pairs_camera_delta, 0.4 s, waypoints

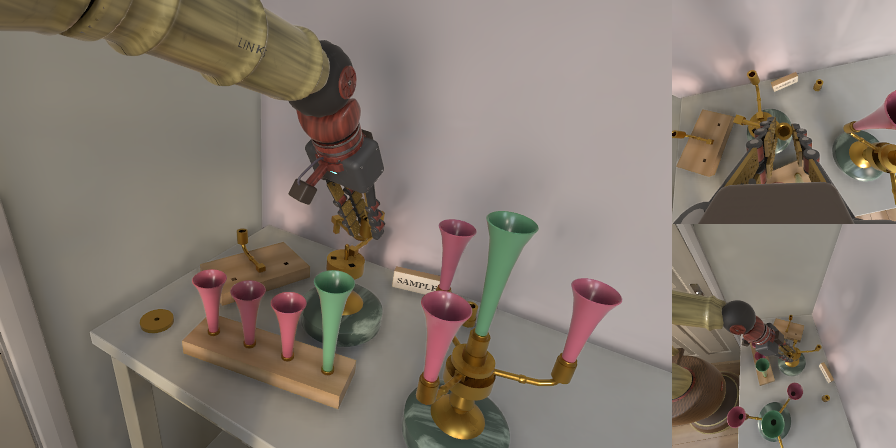R 49 0 713, 25 58 77, 76 37 -53, 24. Base. Camera 579, 7 -88 -47

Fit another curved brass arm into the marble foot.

position x=+26 y=+47 z=-18 rotation rx=-1.0 ry=+3.0 rz=+0.7 grip=-24
